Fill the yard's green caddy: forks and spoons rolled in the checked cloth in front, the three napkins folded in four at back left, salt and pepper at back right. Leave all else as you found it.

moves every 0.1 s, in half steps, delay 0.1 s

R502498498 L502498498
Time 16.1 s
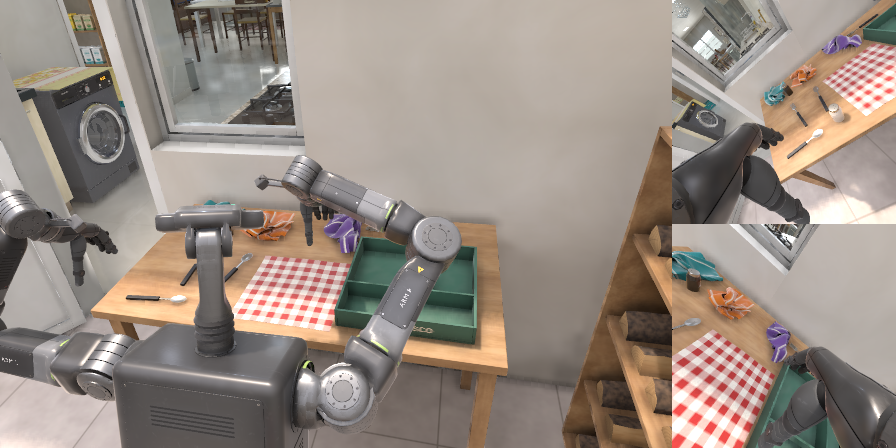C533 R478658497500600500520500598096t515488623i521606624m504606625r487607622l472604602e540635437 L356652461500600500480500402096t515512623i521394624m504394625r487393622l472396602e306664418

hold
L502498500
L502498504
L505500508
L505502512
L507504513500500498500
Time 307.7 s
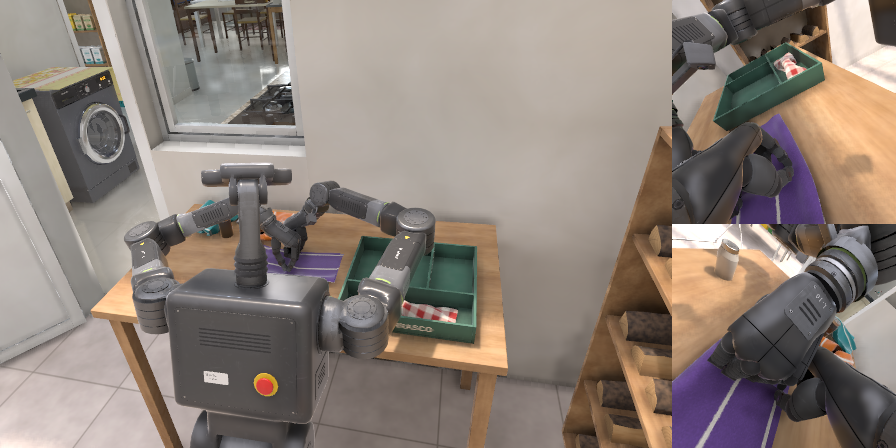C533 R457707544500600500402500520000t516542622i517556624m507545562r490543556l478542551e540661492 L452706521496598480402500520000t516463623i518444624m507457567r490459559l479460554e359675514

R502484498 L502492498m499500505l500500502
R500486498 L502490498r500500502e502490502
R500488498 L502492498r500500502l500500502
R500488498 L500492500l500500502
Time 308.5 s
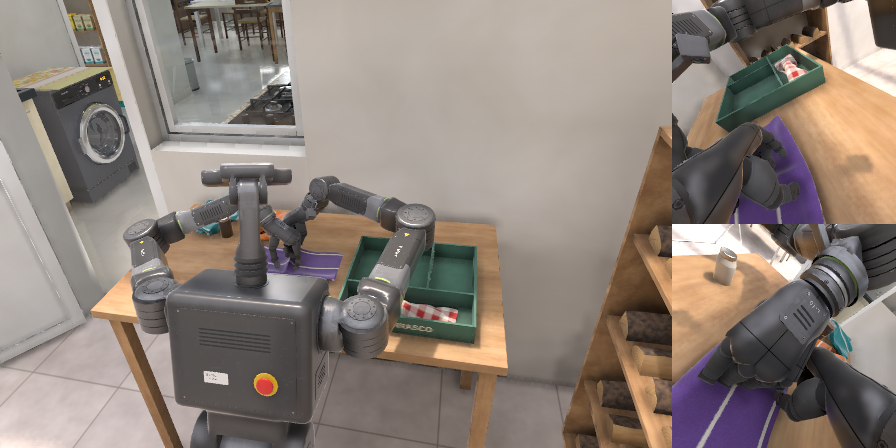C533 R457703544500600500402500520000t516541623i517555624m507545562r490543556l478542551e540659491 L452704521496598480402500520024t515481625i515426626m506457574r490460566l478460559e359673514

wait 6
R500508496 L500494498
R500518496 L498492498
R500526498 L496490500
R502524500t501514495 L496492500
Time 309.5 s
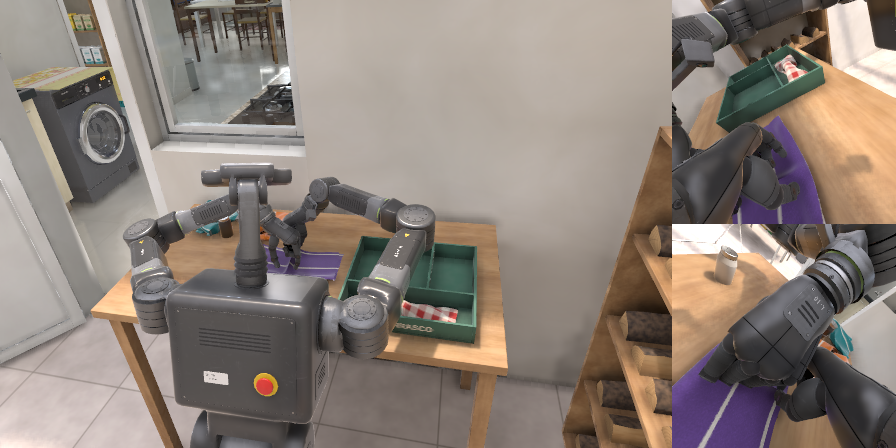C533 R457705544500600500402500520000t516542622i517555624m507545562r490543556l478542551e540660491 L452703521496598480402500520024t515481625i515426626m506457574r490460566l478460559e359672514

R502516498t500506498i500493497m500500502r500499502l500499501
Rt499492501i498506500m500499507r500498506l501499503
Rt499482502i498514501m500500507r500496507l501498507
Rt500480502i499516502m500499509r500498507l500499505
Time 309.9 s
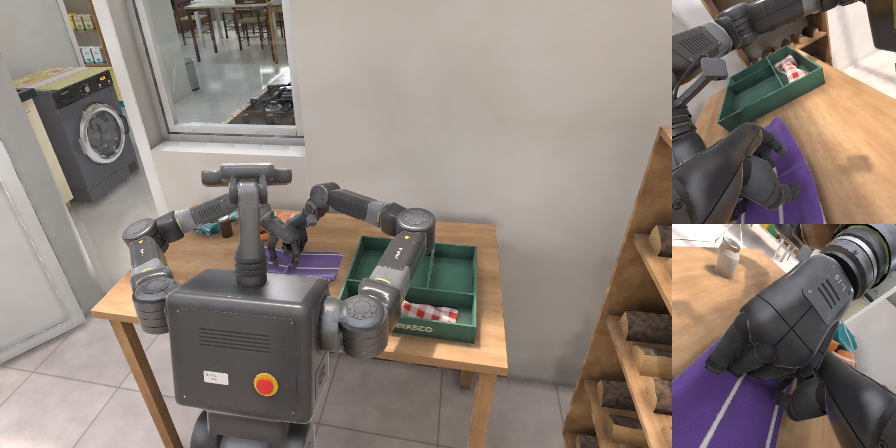C533 R457709544500600500402500520000t515541622i516556624m507544565r490542558l478541552e540662492 L451702521496598480402500520024t515481625i515426626m506457574r490460566l478460559e359672514

Rt500486501i499511501r500499505l500499503 L500498498
Rt500495500r500500502l500500502
Rr500500502
Rl500500502
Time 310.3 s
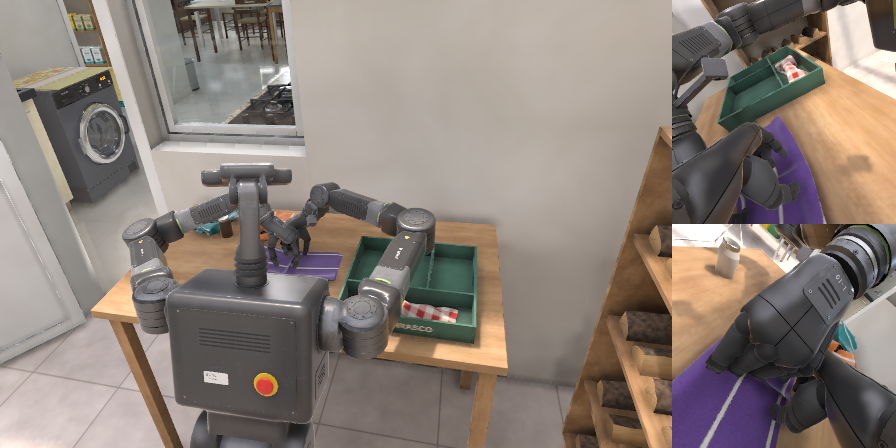C533 R457709544500600500402500520020t515522624i515572625m507543574r490540565l478540558e540662492 L451702521496598480402500520024t515481625i515426626m506457574r490460566l478460559e359672514

hold
hold
Rl501500501
hold
R500498498
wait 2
R500496498t500499500i500501500 L500496498t501498500i500502500
R498486498 L490492501t500493499i500506499m500500499r500500499
R492474501 L480488504t500498500i500502500m500500501r499500500
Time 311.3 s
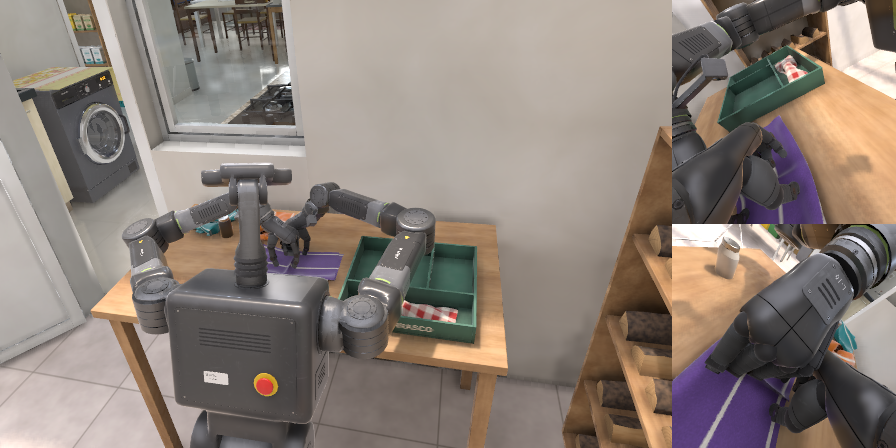C533 R457708544500600500402500520021t515522624i515572625m507543574r490540567l479539560e540661492 L451702521496598480402500520021t515479625i515428625m506457574r490460566l478460559e359672514

R480464504 L466486507
R466462507 L460488507r500500501
R453468512 L451490512
R441476515e442484521 L445494515
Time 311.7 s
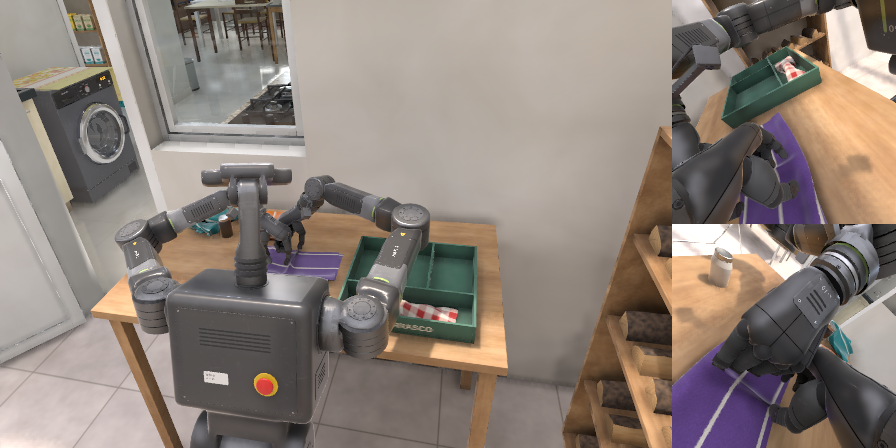C533 R451702546500600500402500520021t515522624i515573625m507543574r490540566l479539560e534659494 L443700523496598480402500520021t515478625i515428626m506457574r490460566l478460559e353672511

R435488518e434488522 L441496517
R433494518 L441500515
R433500518 L441502515
R433502518 L443506515
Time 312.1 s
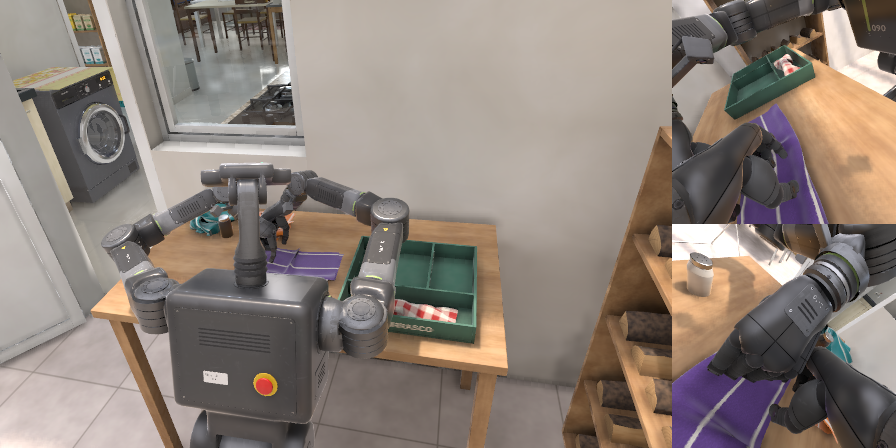C533 R440700549500600499402500520021t515522624i515573625m507543574r490540567l479539560e525657497 L433700526496598480402500520021t515478625i515428626m506457574r490460566l478460559e348672508

R439504515 L447506515e472498478
R447504513 L453506512
R457506510 L461504509
R466504507 L472504506
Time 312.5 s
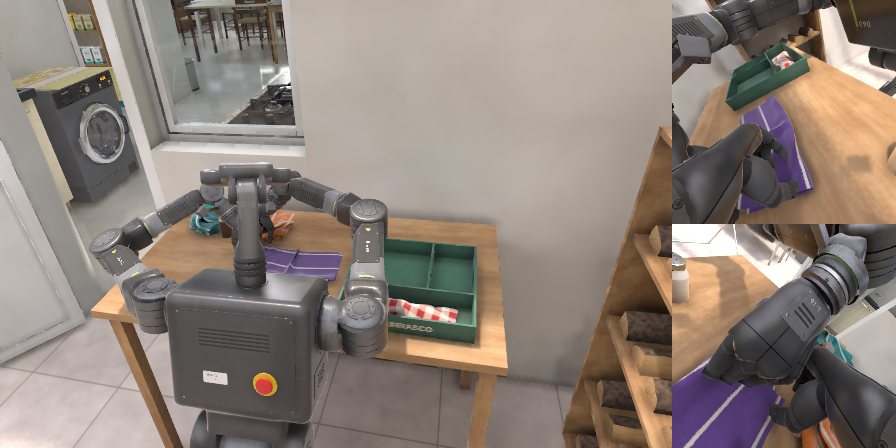C533 R427702553500600499402500520021t515522624i515573625m507543574r490540567l479539560e510658499 L422702529496598480402500520021t515478625i515428626m506457574r490460566l478460559e341672502

R480502504 L484502503
R494498501
hold
L502496498
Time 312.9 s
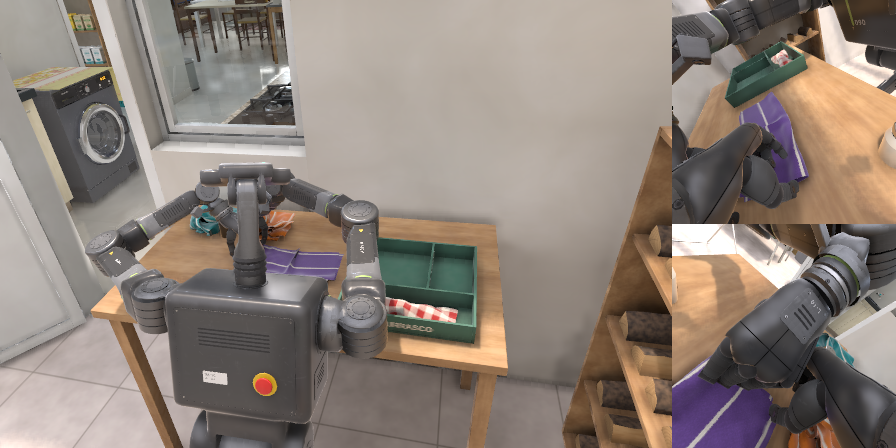C533 R424702553500600500402500520021t515522624i515573625m507543574r490540567l479539560e506659500 L420703530496598480402500520021t515478625i515428626m506457574r490460566l478460559e340673501

hold
R504502496t500501500 L500502498t501497499i500503499
R505510490500500498500t500506499i500495499r500500499l500500499 L500510496498498498500t501491498i501508498m500500498r500500498l501500499
R509518485500500496500t500502500i500498500l500499500 L499518494494498499500t500497500i500503500m500499500r500500499l501501500
R509520483500500496500t500503500i500497500 L499520494494498497500t500492499i500507499m500500498r500500498l500500499
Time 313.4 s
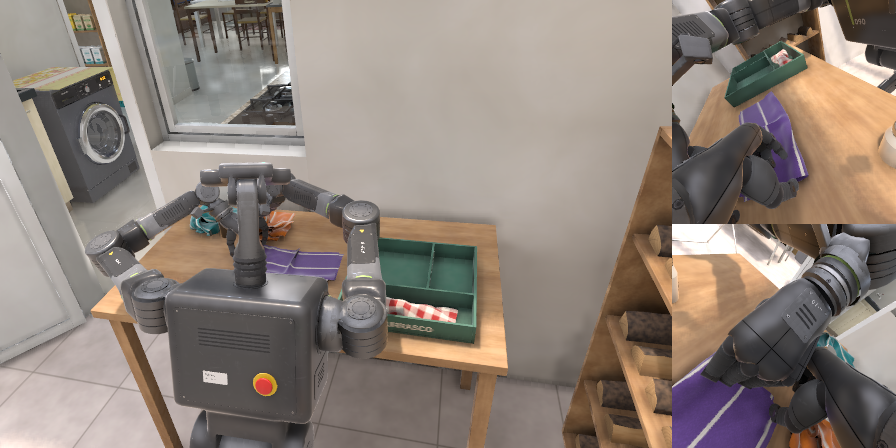C533 R425703553500600500402500520019t515523624i515572625m507543574r490540566l479539560e507659500 L420703530496598479402500520016t515475624i516431625m506457574r490460566l478460559e340673501

R507520487t501510498i502491498m500500498r500501498l500500498e508502499 L499520494496500498500t501487497i501513497m500500497r500500497l500500497
R503516492500500498500t500501500i500499500m499500501r500501500l500501500 L500518496498500498500t500503501i499498501m500500501r500500501l500500501
R502514496t500507499i500494499m500500499r500500499l500501499 L502514498
R502512496t499494501i499505501m500500502r500500501l500500501 L502514500m500500502r500500502l500500502
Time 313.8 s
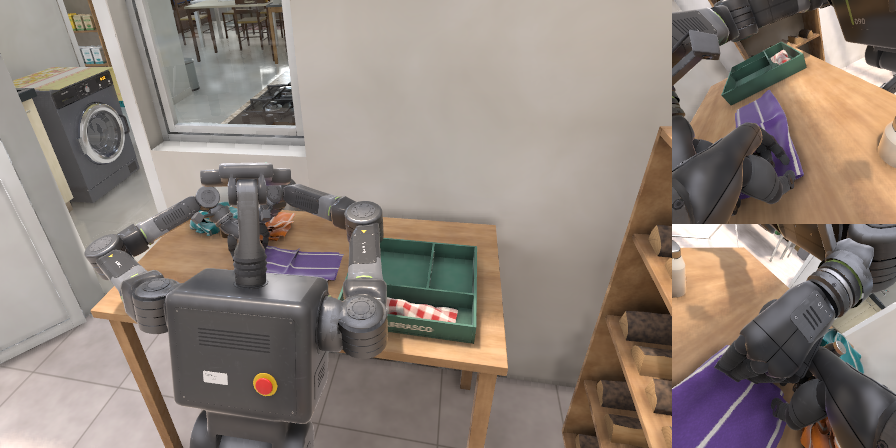C533 R426708551503600499402503520010t516529623i516566624m506543573r490541565l479539559e509660500 L420708529498597476402502520006t516468623i516437625m506457573r490460564l479461558e339675500

R502510498m500500501 L502510500m500500501l500500501
Rr500500501
R502502496t500502500i500500501 L502504498t499500500i500501500
R504502496t501509499i500495499m500500498r500500499l501500499 Lt499499500
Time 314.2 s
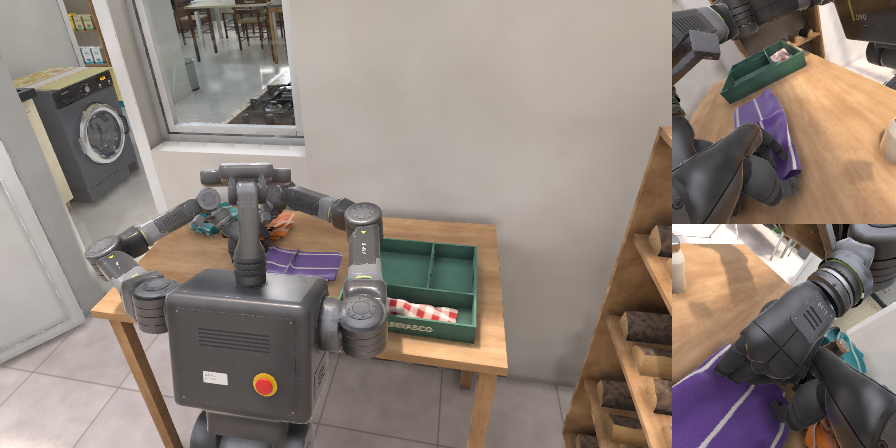C533 R426709551503600499402503520015t515526624i516568625m506543574r490540566l478539559e509661500 L420709529498597477402502519015t516475625i515431626m506457574r490460566l479461560e339676500

R506502496t501514497i501490498m500500497r500500497l501500497 L504504498t499497500i500503500
Rt502518495i503483495m500500497 L506504498
R508500495t501513496i502487496m500500497r500500497 L508504497i500503499
Rt501510497i501490497m500500497r500500497l501500498 Lt500491498i501508498m500500499l500500499
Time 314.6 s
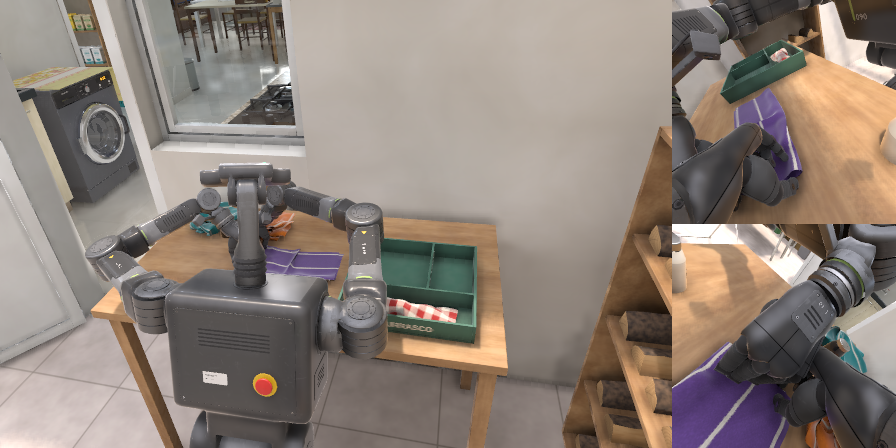C533 R427710551503600499402503521000t516539621i517558623m506543572r490540563l479539557e509661500 L420709529497597477402502519015t516475625i515434626m506457574r490460566l479461560e339676500

R506500496i500493498m500500497l501501498 L508504495t500485496i501512496m500500497r500500497l500500497
R506500496t501507498i501493498m500500497r500500497l500500498 L508504495t501478494i502517495l501500497
R508498495t501508497i501492497m500500497r500500497l500500498 L508502495t500485495i501511496m500500497r500500497
Rm500500497l500500498 L506498498t501489497i502509497m500500497r500500497l501499498
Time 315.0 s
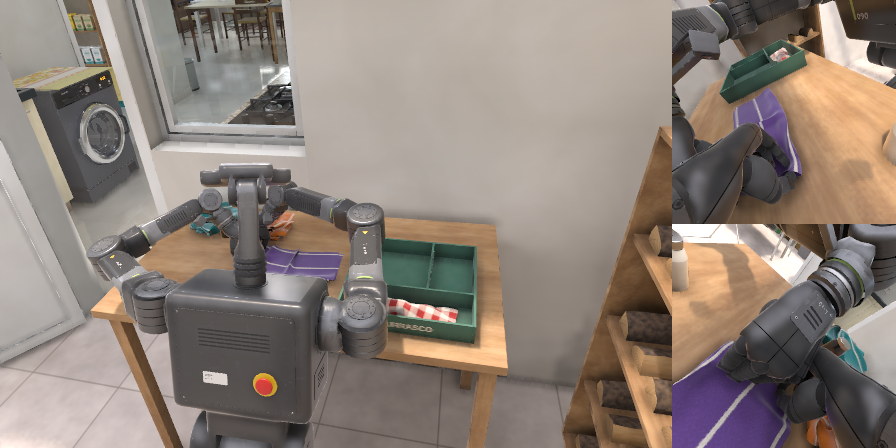C533 R428710551503600499402503520000t516544621i517554622m507543568r490540560l479540554e511661500 L421710529497597476402502519000t516462622i517447622m506457572r490460563l479461557e340676501

R506496496t501509497i502490497m500500497r500501498l500501498 L506498498t501489497i502509497m500500497l501500498
R506498496 L506498498m500500497r500500497l500500498
R506498496t499492504i498508503m500500508r500500507l500499506 Lt501488496i501511496m500500497r500500497l500500498
R506498496i498507502m500500510r500499508l500499507 L506500498t501487495i501512495m500500497l500500498
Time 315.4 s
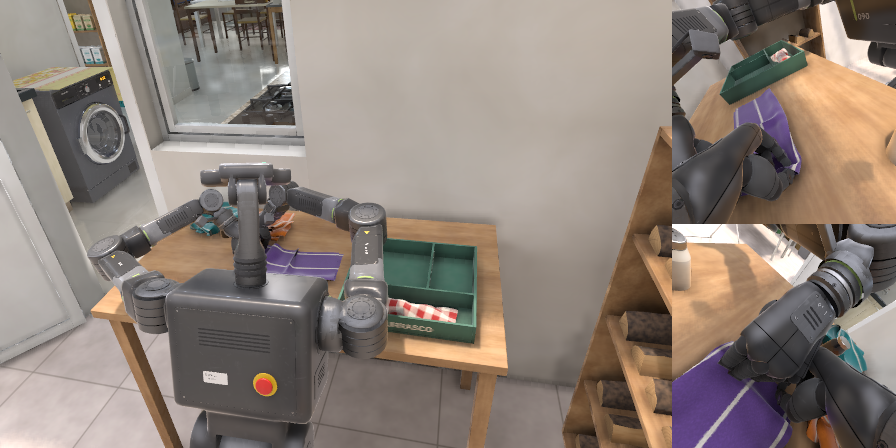C533 R428710551503600499402503520000t516544621i518554623m507543564r491541558l479540552e511661500 L422710528498597477402503519000t516461622i518447623m506457568r490460561l479461555e340676501

Rt500501500i499499500m500500507r499500506l500499505 Lm500500497r500499498l500499498
Rt501510496i502489496m500501499r499501499l500501499 L504500498i502512495m500500497l500499498
Rt502515494i503484494m500500497r500500497 Lm500499498r499499499
R502500498m500500497r500500497l501501497 Lm500499498r499499499l500499499
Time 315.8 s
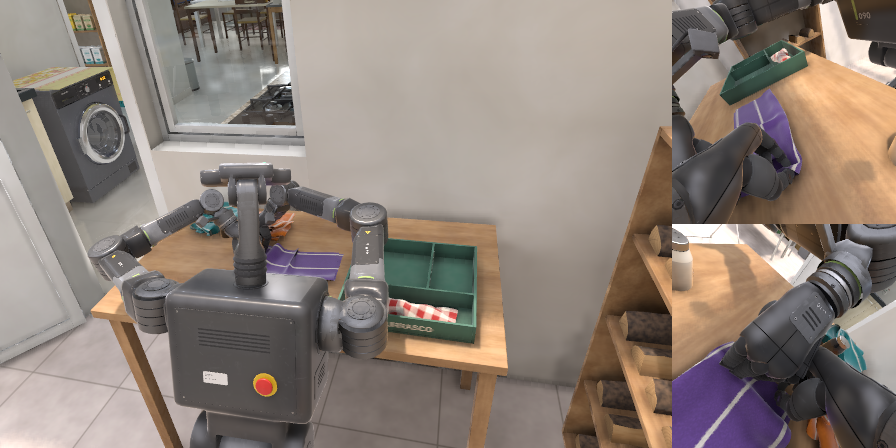C533 R429710550503600499402503520000t516543622i517554624m507543573r490540564l478539558e512661499 L422710528498597477402503519000t516461622i517447623m506456565r491460558l479460552e340676501

Rm500500497r500500497l501501498 Lt501486495i502512495
Rt499494502i498503502m499500504r500500504l500499504 Lm500499499r500499499l500499499
Rt500500501i499500500m500500504r500500504l500499504 Li502513495r500499499
Rt501508497i501492497m500500501r500501501l500500501
